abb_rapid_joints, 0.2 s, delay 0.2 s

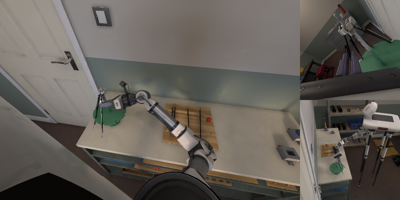R joints 19 49 -80 111 -79 52 -15, 484 469 215, -47 84 -27, 81 29 -50, 8. Torso joints 678. Base. Head 30 47. Camera 239 40 709, 59 34 -73, 50 -87 0
MoveAbsJ [18.6,49.2,-80.2,111.2,-79.2,51.9,-14.6], vmax, fine, tool0;
g_MoveTo 8.4;
Set_torso [677.9];
Set_base [0.0,0.0,0.0];
Set_head [30.1,47.0];

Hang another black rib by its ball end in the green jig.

MoveAbsJ [18.8,48.8,-80.7,110.9,-80.8,51.4,-18.2], vmax, fine, tool0;
g_MoveTo 0.4;
Set_base [0.0,-0.3,0.0];
